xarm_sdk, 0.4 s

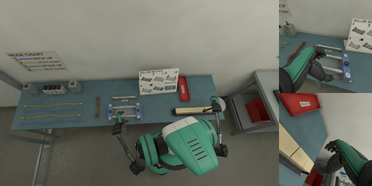R 261 -569 174, -8 -55 -83, 99 -13 -1, 76, tips 15 1 124, 21 92 126, 4 92 125, -13 93 122, -28 94 107. L 352 307 191, 18 -58 -79, -95 -31 1, 76, tips 15 -1 125, 21 -92 126, 4 -93 125, -12 -93 122, -28 -94 107. Base. Camera -20 280 1511, 40 -11 -91, -26 -97 1
right.set_servo_cartesian([260.6, -569.4, 174.1, -179.2, 34.1, 82.7])
right.set_gripper_position(673)
right.move_thumb(15.2, 1.2, 124.4)
right.move_index(20.7, 92.2, 125.8)
right.move_middle(4.3, 92.2, 125.4)
right.move_ring(-12.9, 92.6, 121.6)
right.move_little(-28.0, 94.1, 107.4)
left.set_servo_cartesian([351.8, 307.2, 191.3, 179.6, -37.8, -71.7])
left.set_gripper_position(675)
left.move_thumb(15.2, -1.3, 124.7)
left.move_index(20.9, -92.4, 125.6)
left.move_middle(4.1, -92.8, 125.3)
left.move_ring(-12.4, -93.0, 121.6)
left.move_little(-28.1, -94.1, 107.5)
base.move(0.0, 0.0, 0.0)

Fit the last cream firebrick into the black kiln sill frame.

finish()
